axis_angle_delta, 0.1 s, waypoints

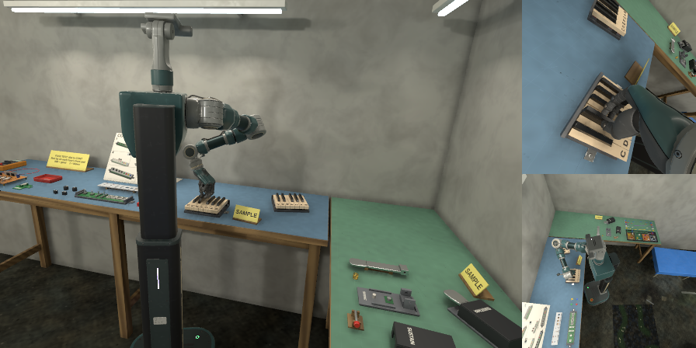R 314 -135 66, 7 18 -98, -35 -92 -19, 6, tips 14 35 124, 24 56 125, 6 57 125, -10 43 56, -22 41 51. Base. Camera -1089 -217 590, 95 -13 -28, -12 -99 5

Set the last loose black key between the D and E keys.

position: 0.0 0.2 -0.3; rotation: -0.93 0.36 0.02 4.9; gripper: 0.0; thumb: 0.1 1.2 -0.4; index: -0.2 -0.9 -0.4; middle: 0.0 -0.4 -0.1; ring: 0.0 0.0 0.0; little: 0.0 0.0 0.0
base: 0.0 0.0 0.1
